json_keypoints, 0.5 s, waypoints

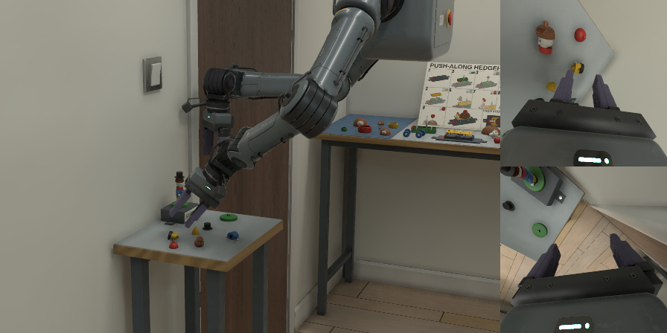R 527 26 149, 5 6 -100, 73 -68 0, 94. L 464 343 60, 59 21 -78, 68 39 62, 38. Camera -435 2007 633, 38 -89 -23, -92 -40 0
{"right": {"points": [520.5, 19.4, 268.9, 484.8, 64.8, 149.3, 568.6, -12.6, 149.3]}, "left": {"points": [394.1, 317.3, 153.8, 484.3, 354.3, 78.0, 444.5, 331.8, 42.0]}}

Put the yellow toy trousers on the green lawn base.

{"right": {"points": [520.6, 19.1, 269.1, 485.0, 64.5, 149.4, 568.7, -12.8, 149.4]}, "left": {"points": [375.5, 310.9, 136.9, 478.1, 324.9, 69.6, 438.4, 356.5, 40.9]}}
